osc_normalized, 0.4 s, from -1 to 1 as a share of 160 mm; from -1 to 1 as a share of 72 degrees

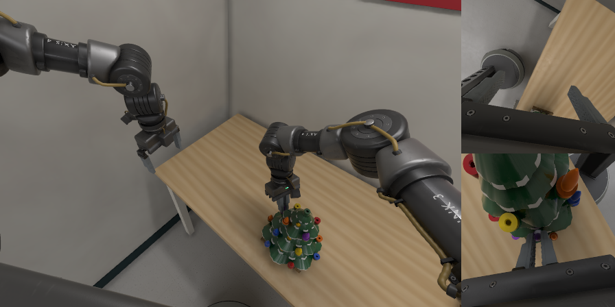R 499 -103 156, -26 -22 -94, -64 77 0, 11. L 501 300 338, 0 0 -100, 94 -34 0, 110. Base. Camera 128 15 813, 66 13 -74, 19 -98 0

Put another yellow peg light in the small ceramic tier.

[0.007, 0.003, 0.011, 0.000, 0.000, 0.000, 0.60, 0.000, 0.000, 0.000, 0.000, 0.000, 0.000, -1.00, 0.000, 0.000, 0.000]
